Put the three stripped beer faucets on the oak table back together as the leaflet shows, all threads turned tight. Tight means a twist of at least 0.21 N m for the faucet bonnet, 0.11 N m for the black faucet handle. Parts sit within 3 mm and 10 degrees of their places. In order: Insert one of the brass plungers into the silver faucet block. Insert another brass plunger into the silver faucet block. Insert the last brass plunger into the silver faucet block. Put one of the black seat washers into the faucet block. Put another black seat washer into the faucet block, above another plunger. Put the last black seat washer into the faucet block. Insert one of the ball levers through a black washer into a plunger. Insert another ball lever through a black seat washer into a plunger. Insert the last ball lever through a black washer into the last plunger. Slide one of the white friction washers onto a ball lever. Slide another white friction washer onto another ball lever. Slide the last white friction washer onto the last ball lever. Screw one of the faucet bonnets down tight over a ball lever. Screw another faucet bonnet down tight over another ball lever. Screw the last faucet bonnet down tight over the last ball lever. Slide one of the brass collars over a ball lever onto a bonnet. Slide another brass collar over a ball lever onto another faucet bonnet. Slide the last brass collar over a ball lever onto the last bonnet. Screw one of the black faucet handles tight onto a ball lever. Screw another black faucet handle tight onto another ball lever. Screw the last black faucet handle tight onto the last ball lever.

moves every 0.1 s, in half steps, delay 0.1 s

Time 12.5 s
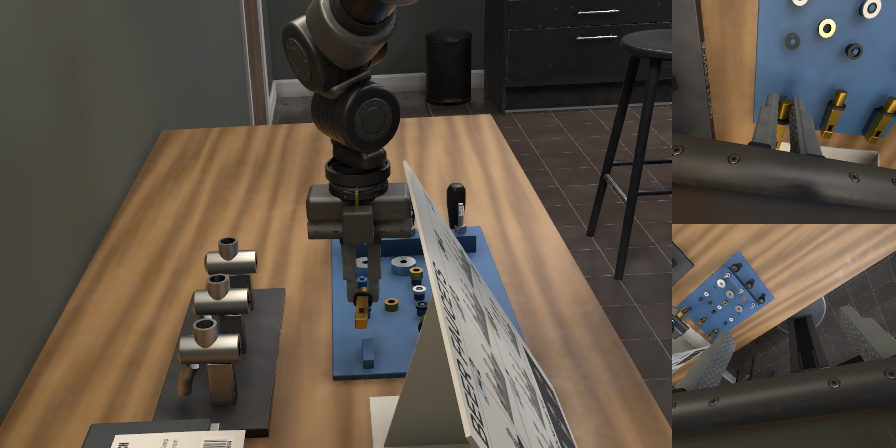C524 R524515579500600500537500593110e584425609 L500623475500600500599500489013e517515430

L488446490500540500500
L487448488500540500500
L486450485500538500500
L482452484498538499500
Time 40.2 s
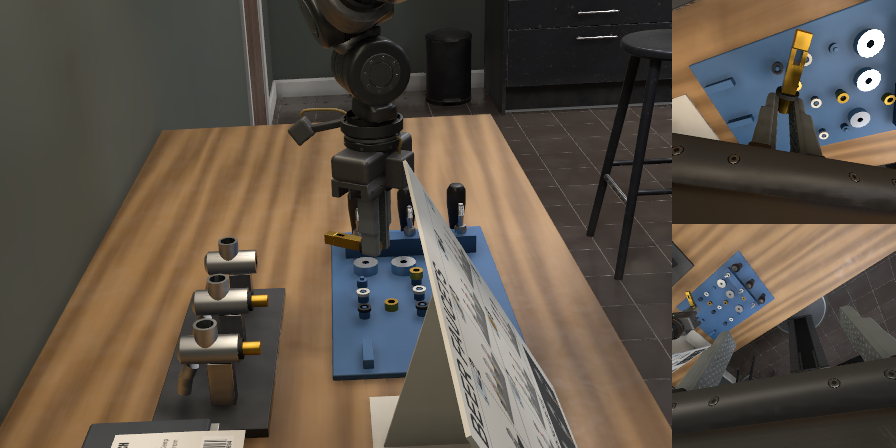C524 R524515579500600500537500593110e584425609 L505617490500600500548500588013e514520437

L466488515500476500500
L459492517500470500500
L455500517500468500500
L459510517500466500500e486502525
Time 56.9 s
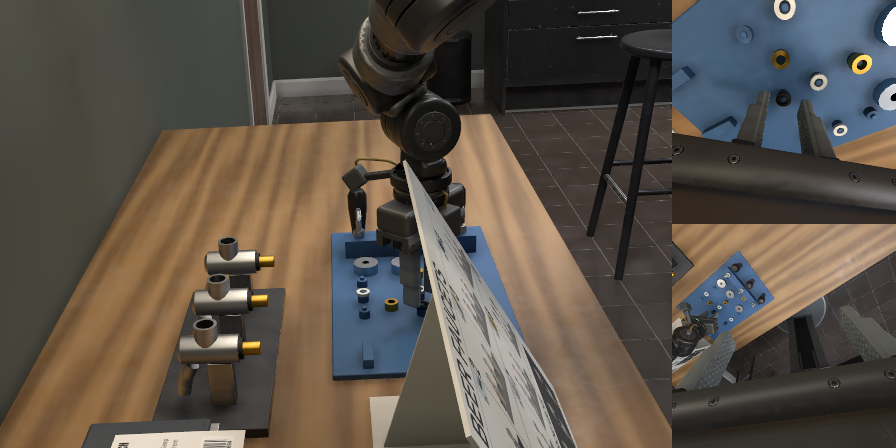C524 R524515579500600500537500593110e584425609 L519633489500600500567500574031e517530437

hold
hold
hold
L500500500500500500482
hold
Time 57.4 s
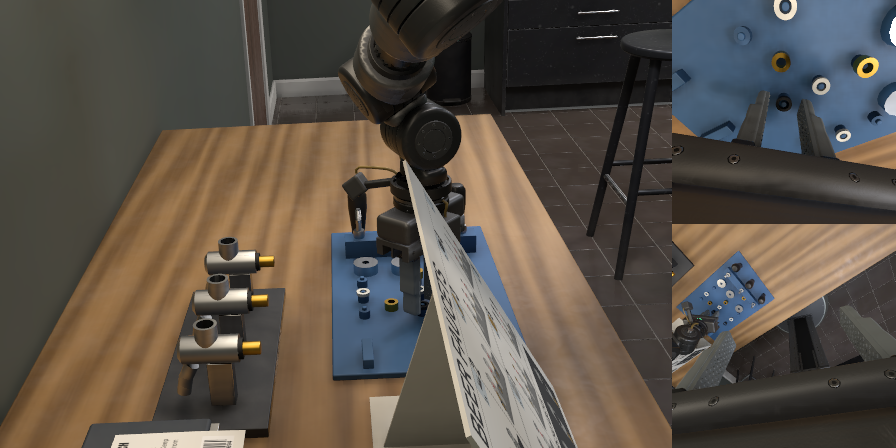C524 R524515579500600500537500593110e584425609 L519635489500600500567500574031e517531437

hold
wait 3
L502500501500500500495
hold
hold
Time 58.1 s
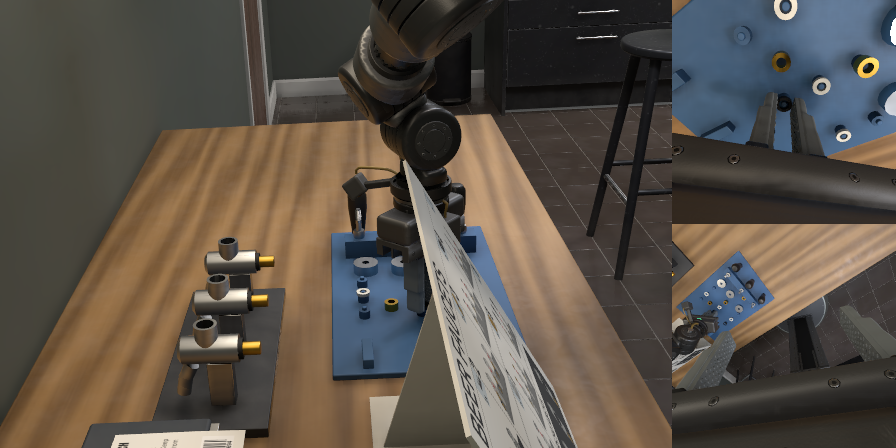C524 R524515579500600500537500593110e584425609 L519635489500600500567500574016e517531437

hold
L498486499500500500504
L492470500
L473450494
L452438485
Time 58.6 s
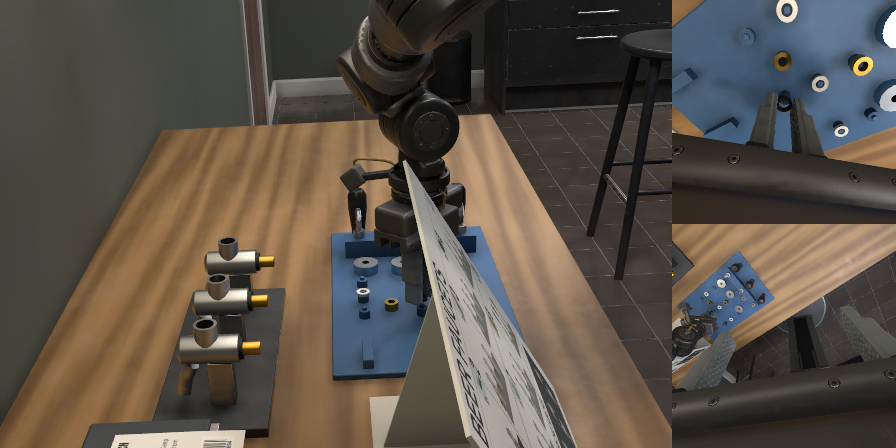C524 R524515579500600500537500593110e584425609 L517631488500600500567500574016e517530437

L429434478
L412436473500498500500
L404444472
L398450470e492458498
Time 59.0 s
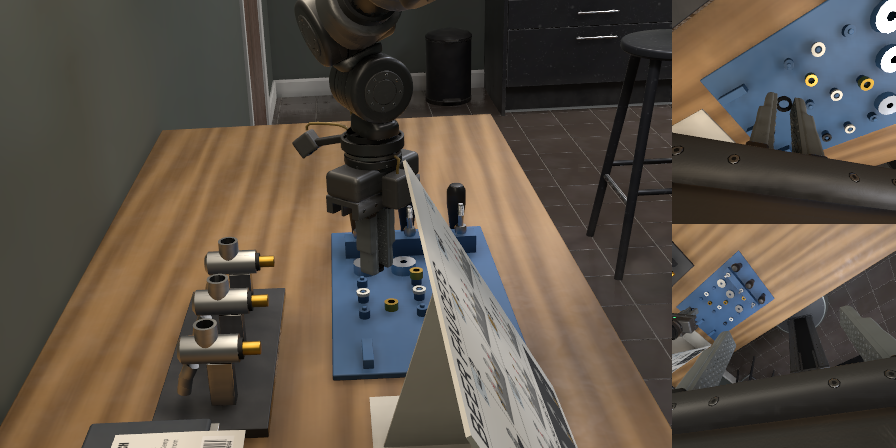C524 R524515579500600500537500593110e584425609 L503618484500600500566500575016e517521433

L397456468
L394460469
L396468470499498502500
L400478471
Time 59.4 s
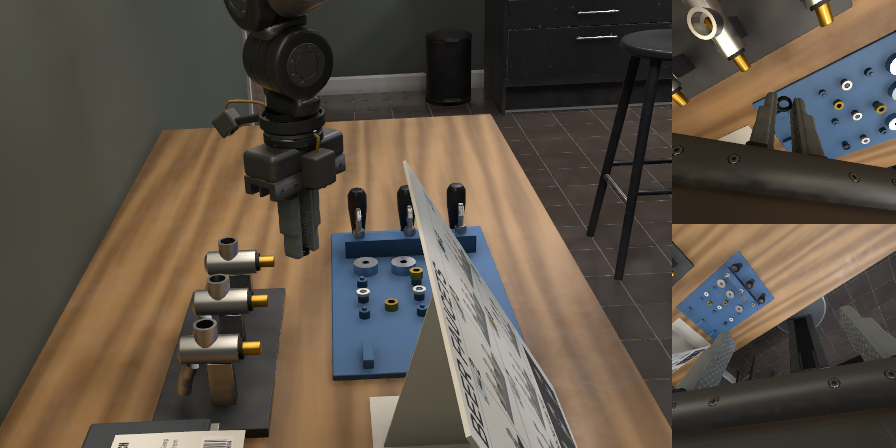C524 R524515579500600500537500593110e584425609 L481610477501600500566499575016e515514434

L412490473
L427498477
L447504483
L464506489
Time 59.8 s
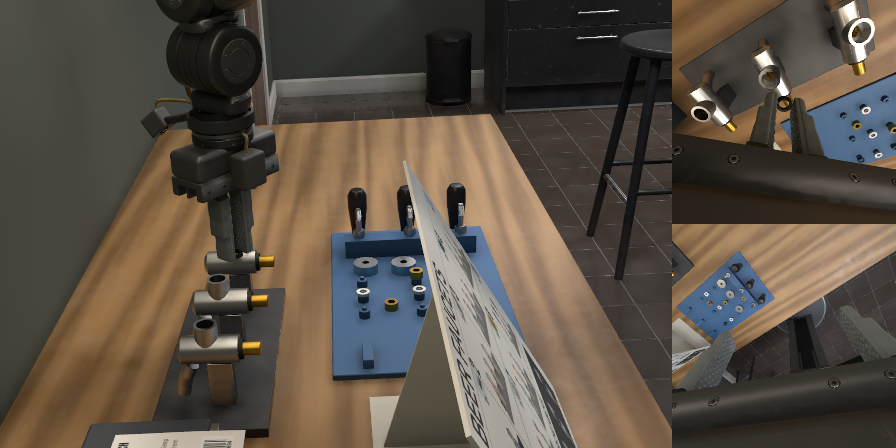C524 R524515579500600500537500593110e584425609 L464608472500600500566500576016e510513440

L481508494
L492506498
L498504499500500500500
hold
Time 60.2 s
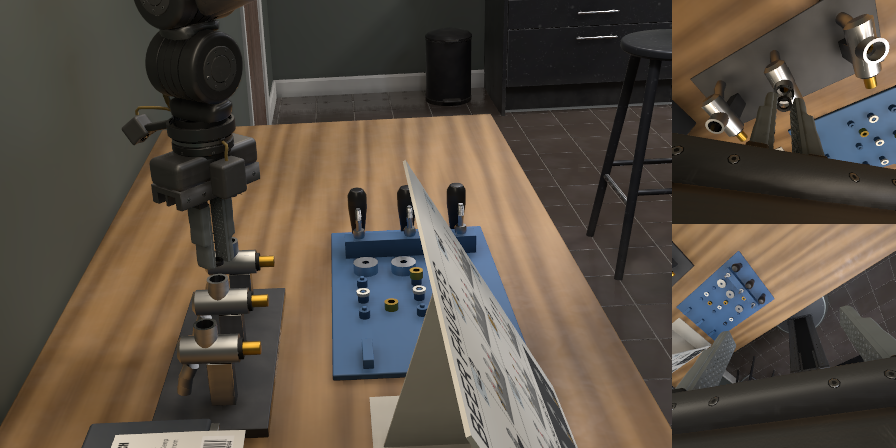C524 R524515579500600500537500593110e584425609 L461609471500600500566500575016e508514444

hold
hold
L500504500
L500510500
L502518501
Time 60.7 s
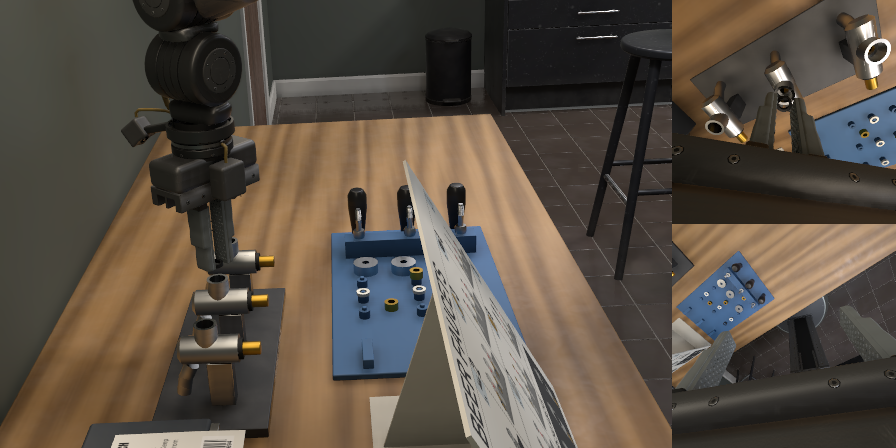C524 R524515579500600500537500593110e584425609 L461610471500600500566500576016e508514444

L502522501
L500518500
L499510502
L499504502
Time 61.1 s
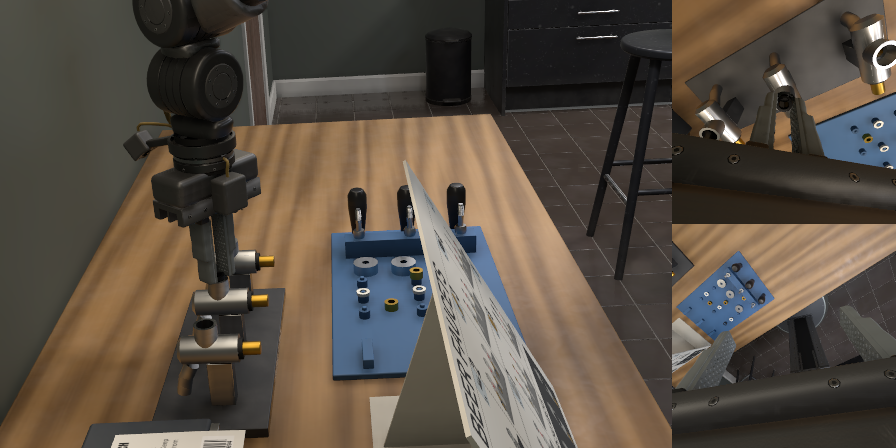C524 R524515579500600500537500593110e584425609 L461614471500600500565500576016e508516445

hold
hold
L502500501500500500510
hold
hold
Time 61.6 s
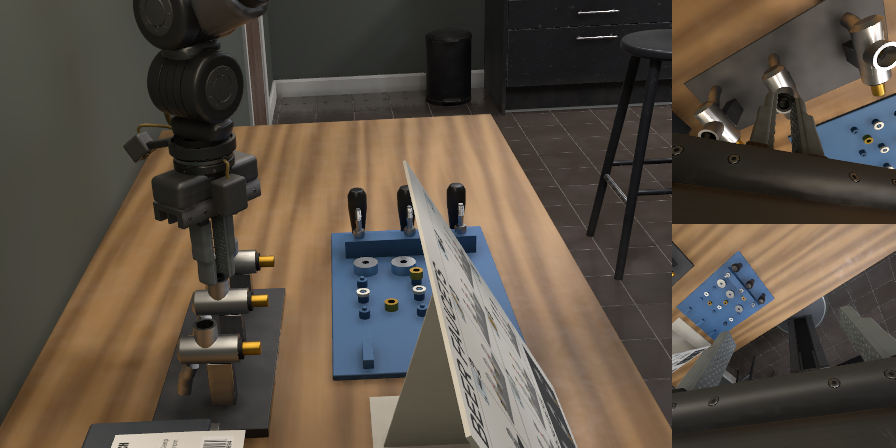C524 R524515579500600500537500593110e584425609 L461614471500600500566500576018e508517445

hold
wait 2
L504486501
L511474504500500500505
L535466509e514474469
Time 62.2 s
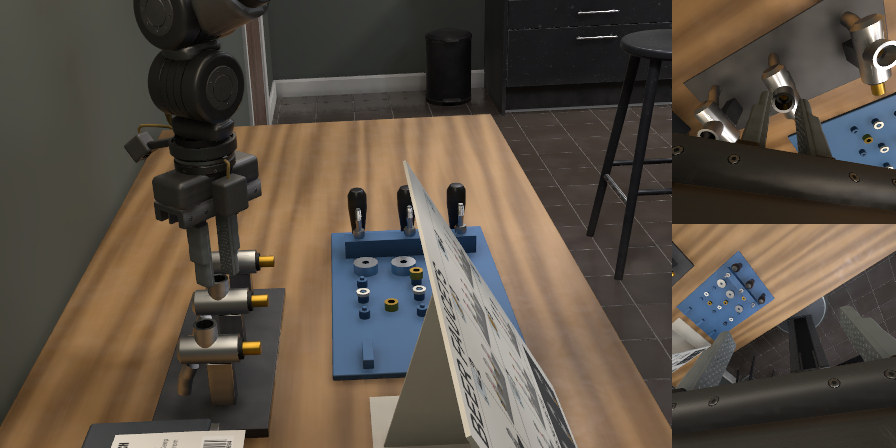C524 R524515579500600500537500593110e584425609 L461614471500600500566500576026e508516445

L565470514
L590482520
L604494524
L614506525
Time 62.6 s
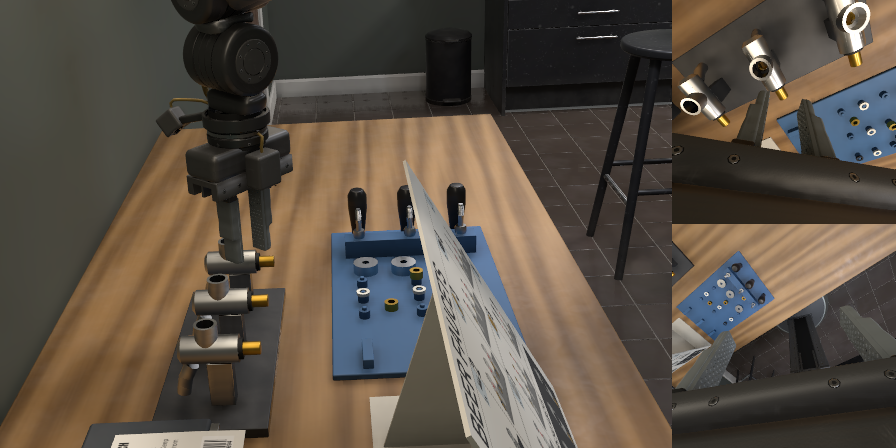C524 R524515579500600500537500593110e584425609 L472608474499600500565500576031e512512437

L617514528
L617522528
L615526527501502498500e512516489
L615530527e506516495
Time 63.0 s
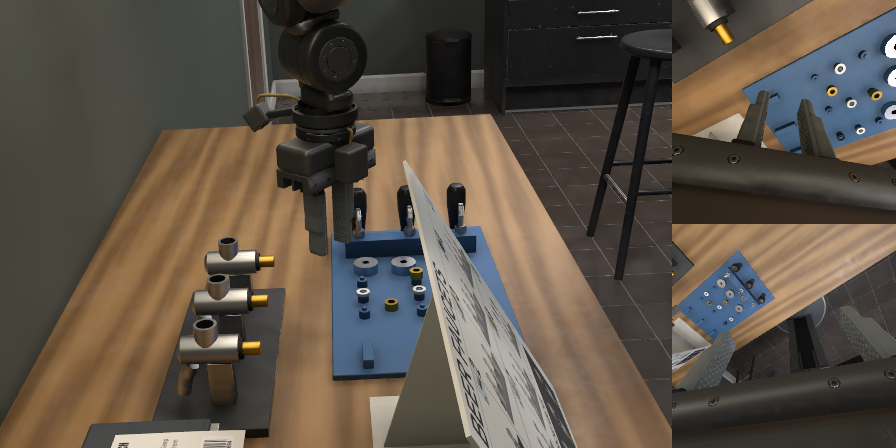C524 R524515579500600500537500593110e584425609 L495610479499600500565501576031e518515430

L613534527
L609542527
L603546526
L590546522
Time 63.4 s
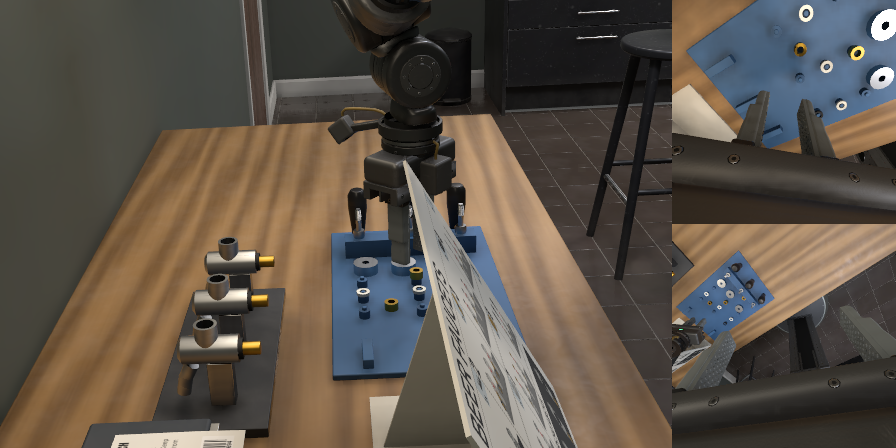C524 R524515579500600500537500593110e584425609 L518617484500600500566500575031e518520430

L574544517
L555540513
L537532509
L520522504
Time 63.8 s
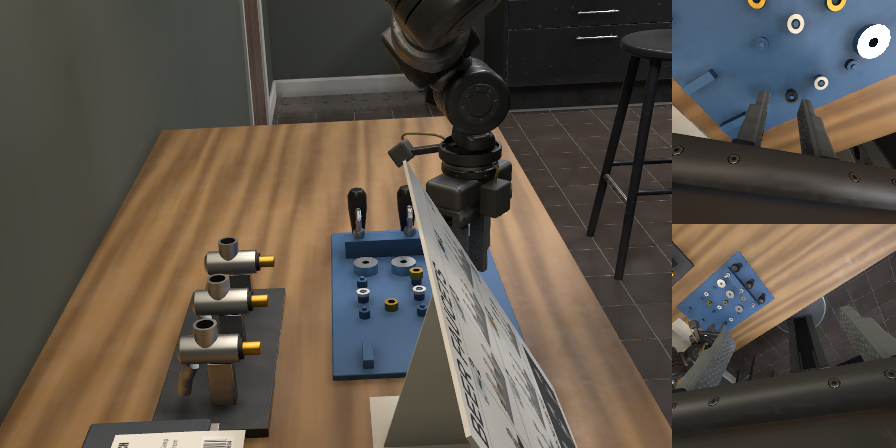C524 R524515579500600500537500593110e584425609 L533626488500600500566500575031e518530435

L510512503
L502504501
hold
L500500500
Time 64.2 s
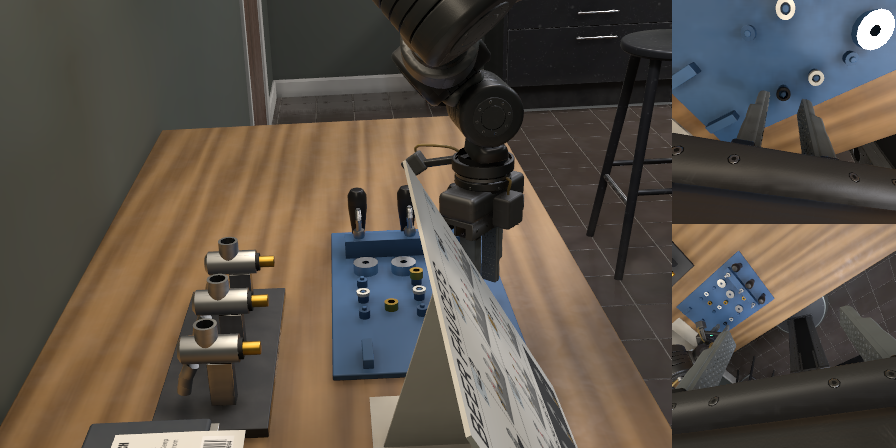C524 R524515579500600500537500593110e584425609 L536629489500600500566500575031e519532436

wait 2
L500506500
L500514500
L502522501
L500524500
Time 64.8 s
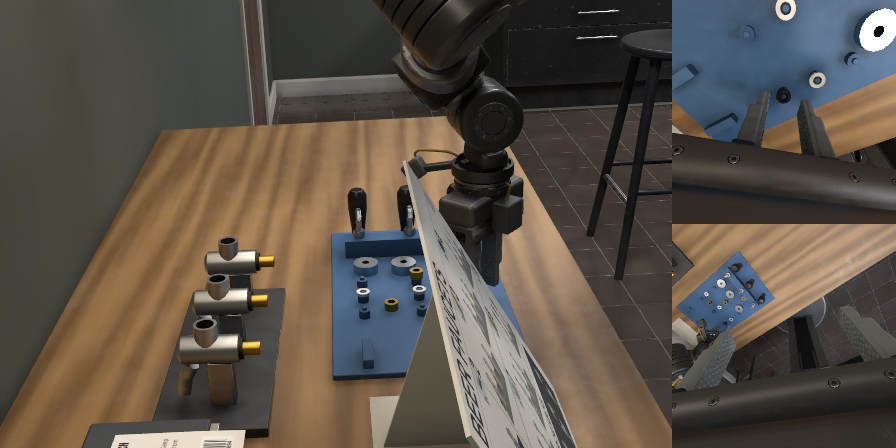C524 R524515579500600500537500593110e584425609 L536631489500600500566500575031e519533436

L500520500
L500514500
hold
hold
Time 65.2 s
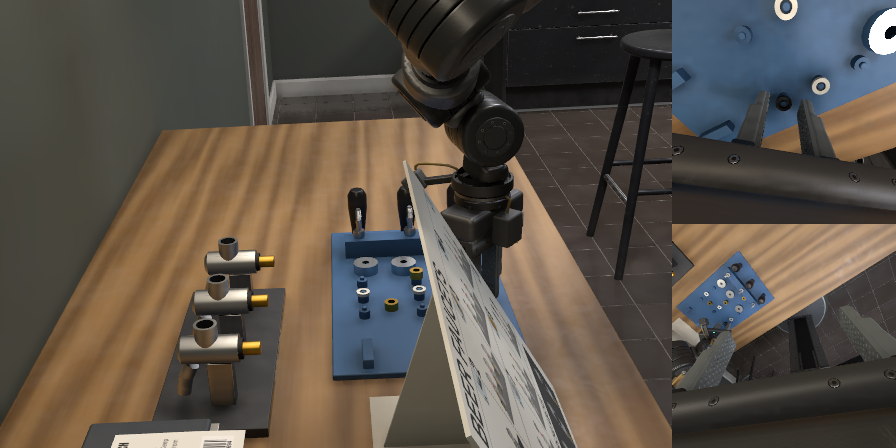C524 R524515579500600500537500593110e584425609 L536635489500600500566500575031e520535436

L500500500
L500500500500500500482
hold
hold
hold
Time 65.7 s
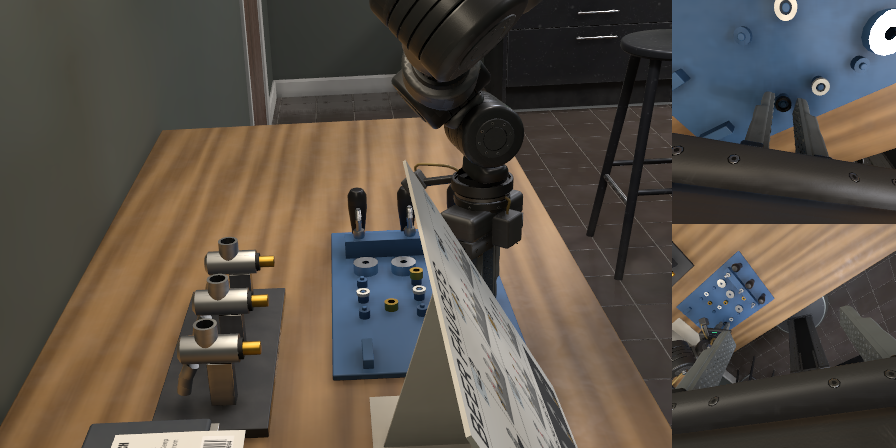C524 R524515579500600500537500593110e584425609 L536635489500600500566500575016e520536436

hold
hold
L500500500500500500495
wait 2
L500486500500500500504
L494468500
L472448504e483460501
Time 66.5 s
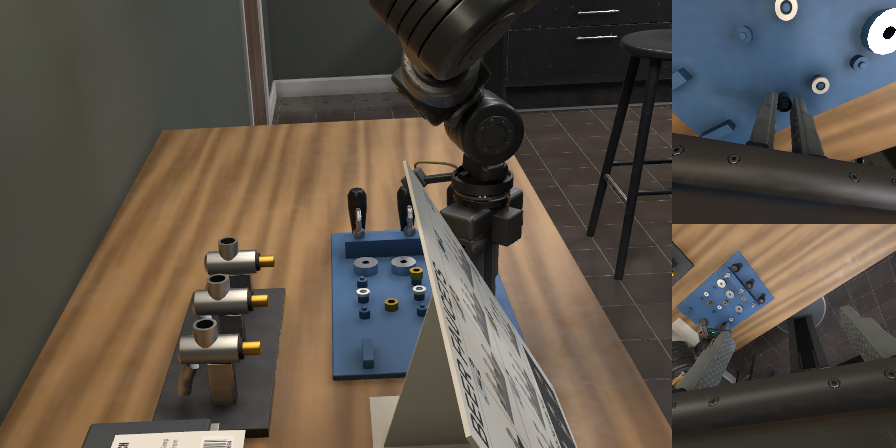C524 R524515579500600500537500593110e584425609 L536634489500600500566500575016e520535436

L446438506
L422436509
L407440511
L395446509
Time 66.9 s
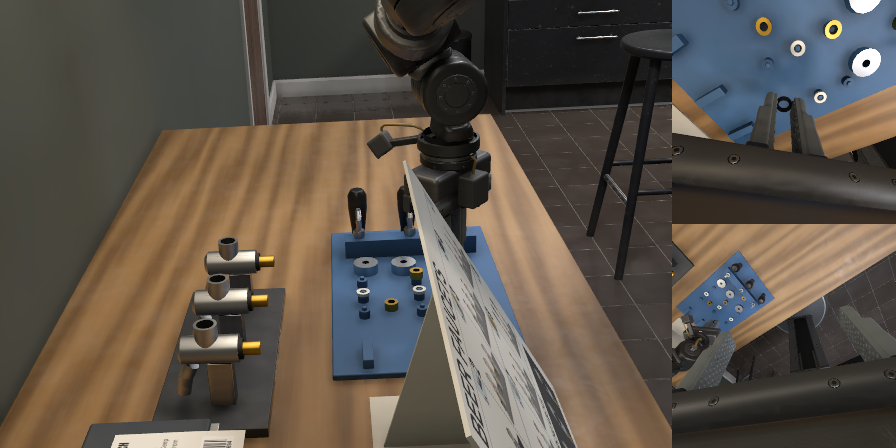C524 R524515579500600500537500593110e584425609 L524622490500600500566500575016e516526435

L390450510
L388456511
L387462513e474466530
L383468512
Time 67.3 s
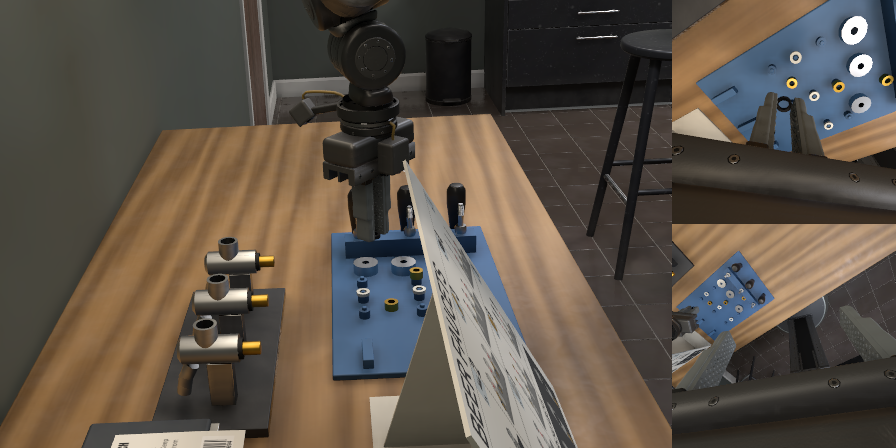C524 R524515579500600500537500593110e584425609 L502612492501600500566499575016e513518437

L381472513
L385480512499498502500
L390488512
L403498510
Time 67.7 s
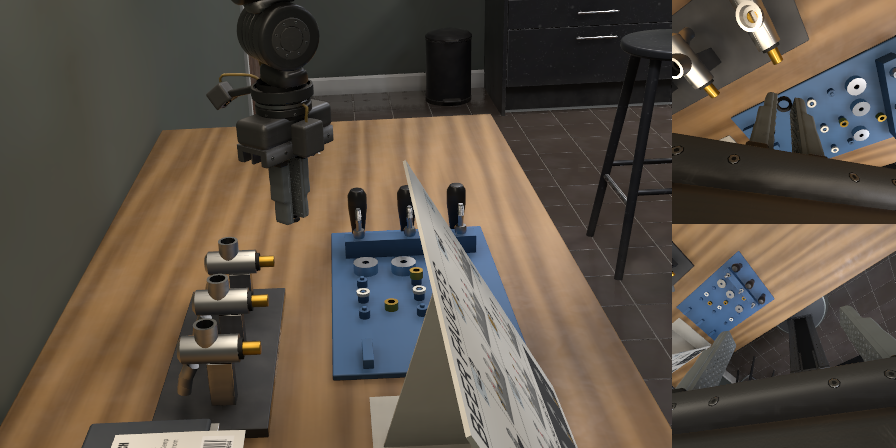C524 R524515579500600500537500593110e584425609 L478607494501600500566499575016e507514446

L420504509
L441510507
L459512504
L479512502
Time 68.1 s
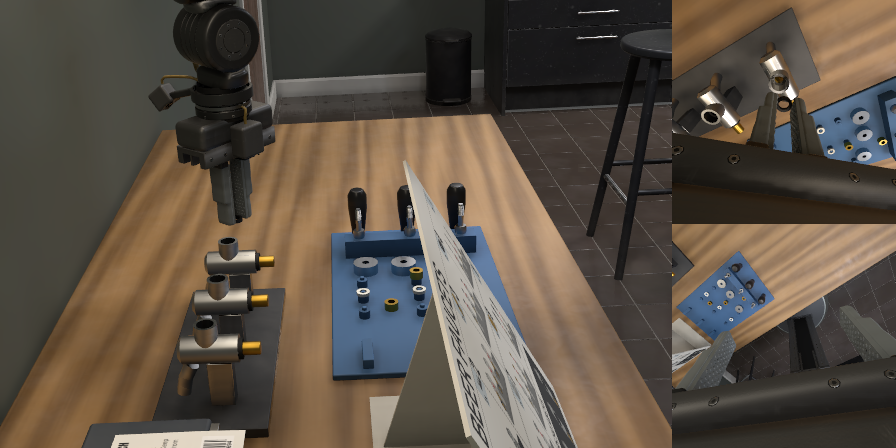C524 R524515580500600500537500593110e584425609 L463608496500600500566499576016e503514457

L490508499
L498506499
hold
hold
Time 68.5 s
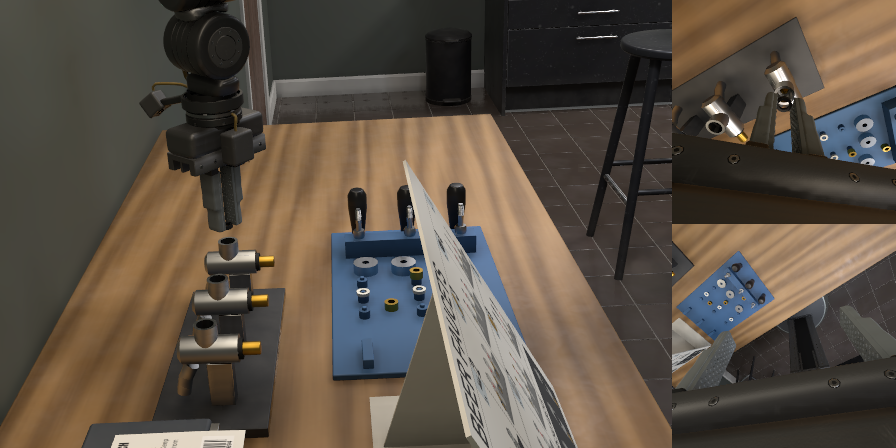C524 R524515579500600500537500593110e584425609 L461609496500600500566500576016e502515459

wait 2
L500504500
L500510500
L502516501
L502520501
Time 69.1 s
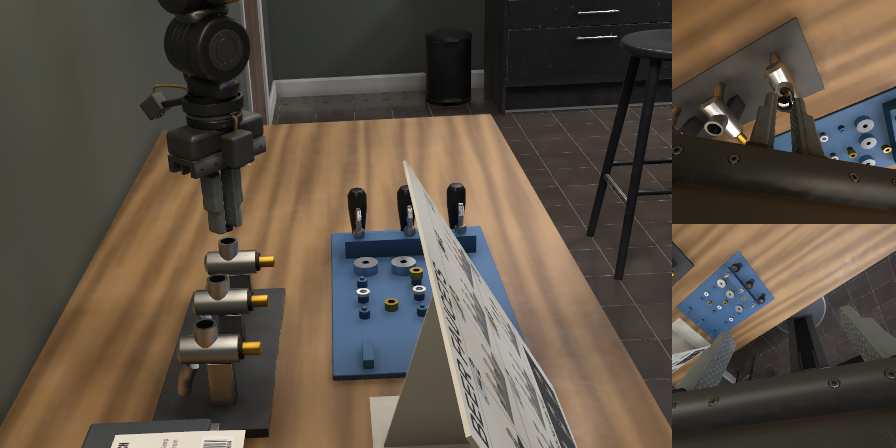C524 R524515579500600500537500593110e584425609 L461610496500600500566500576016e502516460

L500518500
L500512500
hold
hold
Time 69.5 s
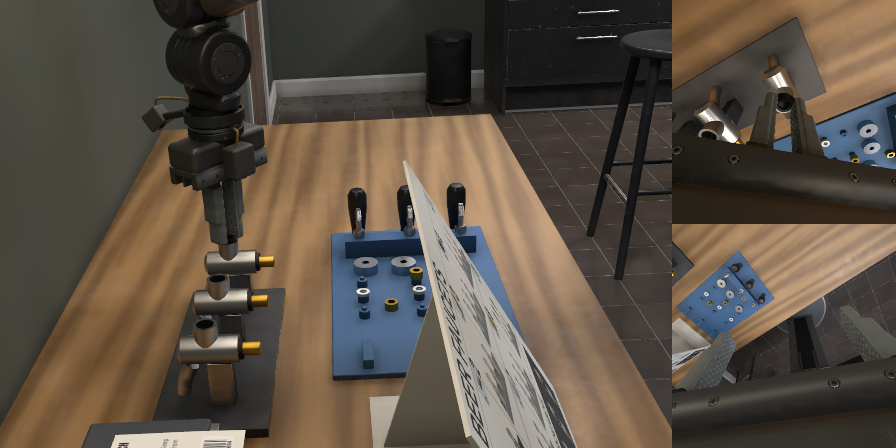C524 R524515579500600500537500593110e584425609 L461614496500600500566500576016e502518461

hold
hold
L500500500
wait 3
L500500500500500500510
Le497492503
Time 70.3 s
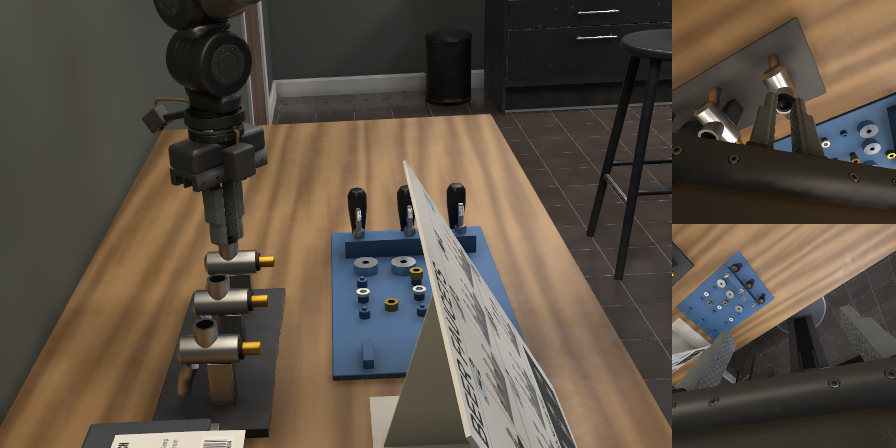C524 R524515579500600500537500593110e584425609 L461614496500600500566500576016e502518461

hold
hold
hold
hold
L505488504
